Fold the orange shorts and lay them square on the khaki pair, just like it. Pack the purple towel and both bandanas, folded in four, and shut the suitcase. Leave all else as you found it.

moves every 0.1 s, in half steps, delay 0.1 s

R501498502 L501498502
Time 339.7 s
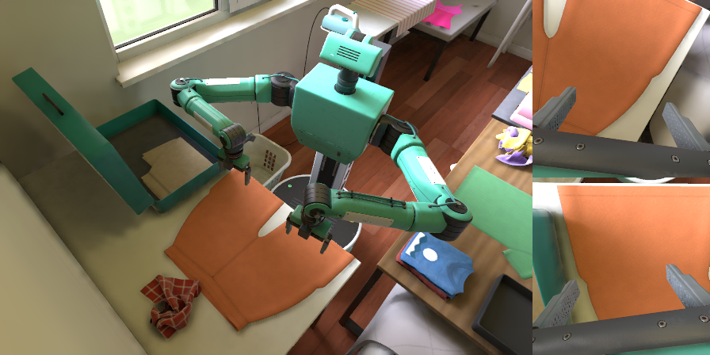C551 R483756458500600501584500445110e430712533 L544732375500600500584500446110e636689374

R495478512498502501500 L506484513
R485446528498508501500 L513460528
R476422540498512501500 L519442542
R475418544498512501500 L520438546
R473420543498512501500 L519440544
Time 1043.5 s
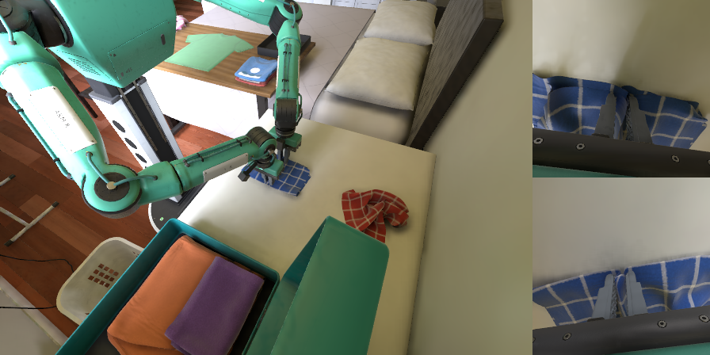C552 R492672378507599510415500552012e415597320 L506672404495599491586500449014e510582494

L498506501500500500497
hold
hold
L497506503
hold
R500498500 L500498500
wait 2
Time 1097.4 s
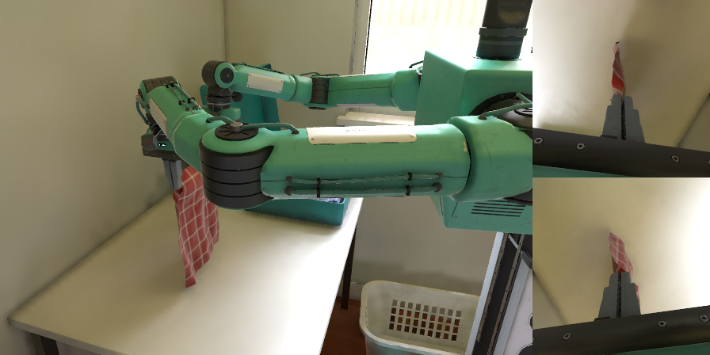C523 R463599520497599490594499467002e541565575 L444599464504599510405500532002e488550377

R501476498e499470496 L501476498e500474506
hold
hold
L501498498
R501494498
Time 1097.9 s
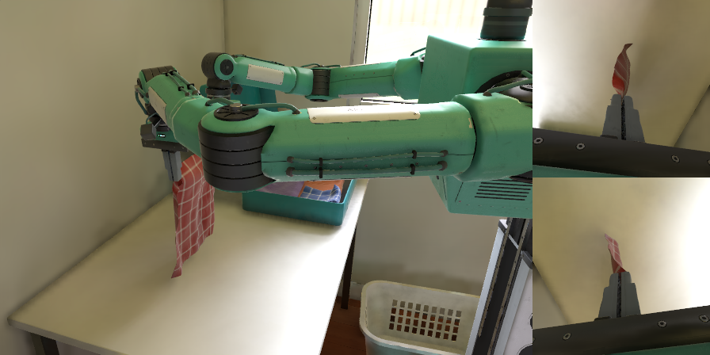C523 R463595520497599490594500467002e541560575 L444594463504599510405500532002e489545377

hold
hold
hold
hold
hold
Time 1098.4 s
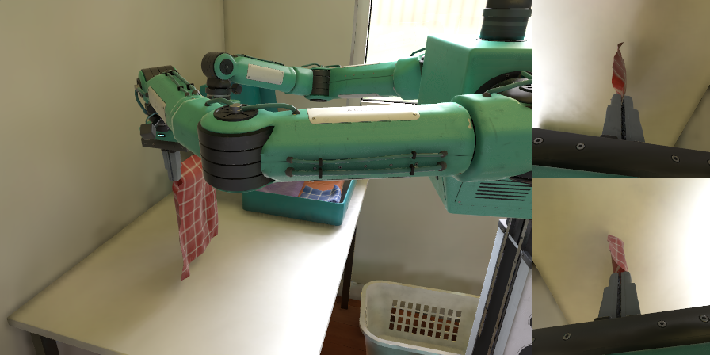C523 R463595520497599490594499467002e541560575 L444594463504599510405500532002e489545377

R510508497 L509508494
R516516498501500502500 L515516488501500502500
R520522497 L517522485
R520520497 L515520486
R520520497 L515520488
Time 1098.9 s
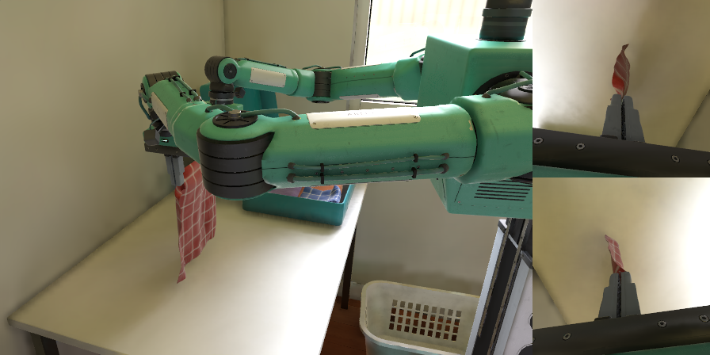C523 R466598520496599490594500467002e543562576 L446597462503599510405500533002e489547374

R520522497 L519520487
R529522492501500502500 L529522484501500502500
R540518487502500506500 L540520481502500506500
R549518483502500508500 L546518479502500506500
R549518483502502506500 L549518481502500506500e505506465
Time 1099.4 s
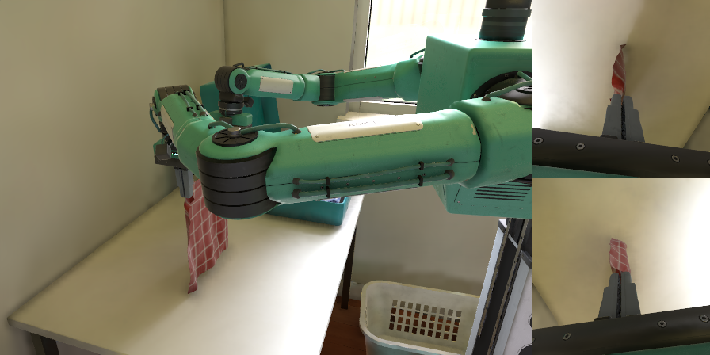C523 R471604519495599491594501467002e548565579 L451603459502599510405499533002e490551368

R547518483501502504500 L547520481502498506500
R545520484502500506500 L545518482503498505500
R545520484502500506500 L545520482501500504500
R547518483501500504500 L547518481501500504500
R547518483501500504500 L547518483502500506500
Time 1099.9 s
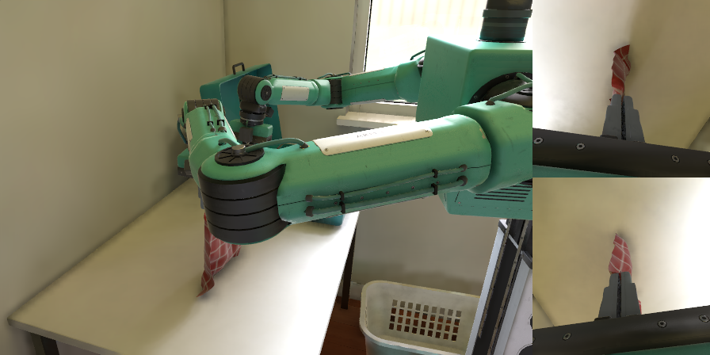C523 R484610514489599492594508467002e555569584 L464609455496599512406492532002e492553358

R547520483503500503500e517502510 L547518481502498506500
R547518483503500503500e517504508 L545520482501498504500
R545516484502502506500e519508507 L545518482501500504500
R547520483 L547518483501500504500
R546520486501500504500 L545520482501500504500
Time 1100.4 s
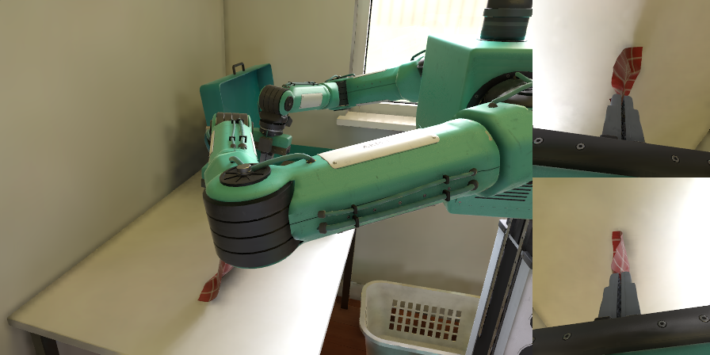C523 R496615510485599494593512466002e561570586 L476614451492599514406488531002e494556351

R544524486503500503500 L543526484501500504500
R540528485502500506500 L540530485501500504500
R538532486502500506500 L538532486502498506500
R538532486 L538532486
R540532487501502504500 L540532485501500504500
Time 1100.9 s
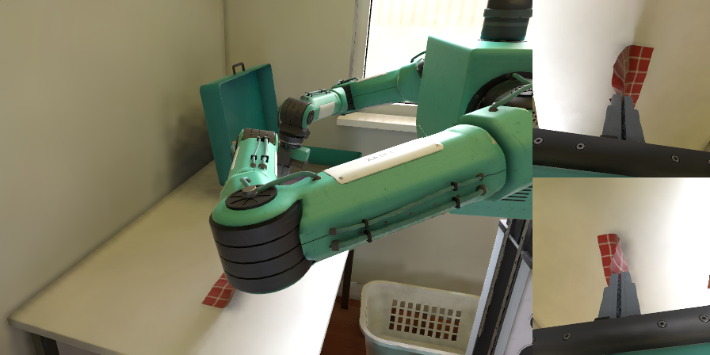C523 R506621507481598495593516466002e566574588 L485621447488598515406484531002e496561346

R538532488501502504500 L537532484501500504500
R538532486502500506500 L538532486502500506500e509516487
R538532486 L538532486502500506500
R538534488 L538536486
R536536488 L536536486
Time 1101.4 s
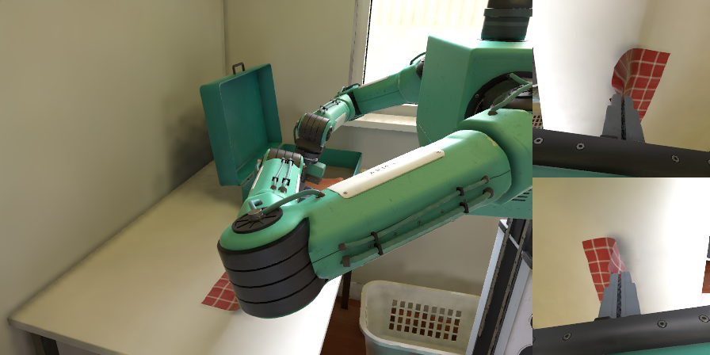C523 R516631503477597497592521466002e570579588 L496631444483597516407479530002e499566343

R534536487 L534536487
R534536487 L534536487
R536536488 L536536486
R534534489 L534532487
R523520492 L523520492
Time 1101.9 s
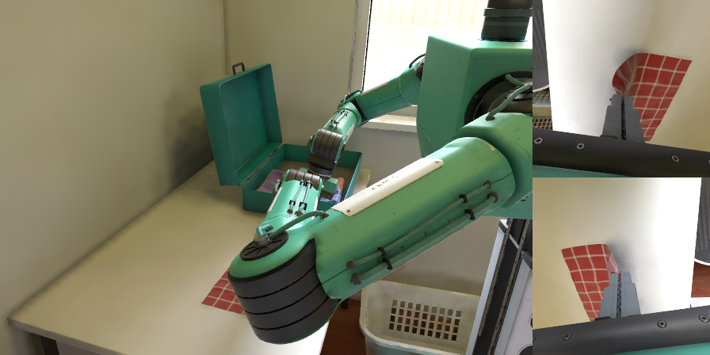C523 R525641500477597497592521466002e574584587 L505641440483597516407479530002e502573341

hold
hold
hold
hold
R502498499
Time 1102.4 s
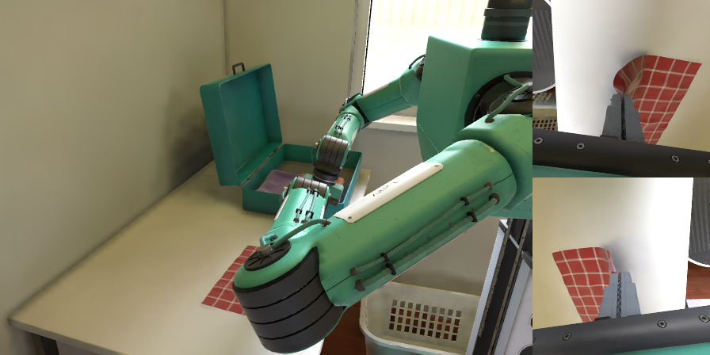C523 R528644499477597497592520466002e575586586 L507643440483597516407479530002e503575340

R502500501 L499500498
hold
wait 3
R490504503498500494500 L490504503498500492500
R479510506496500486500 L477510508496500485500
R471512508495498483500 L470514510493500481500
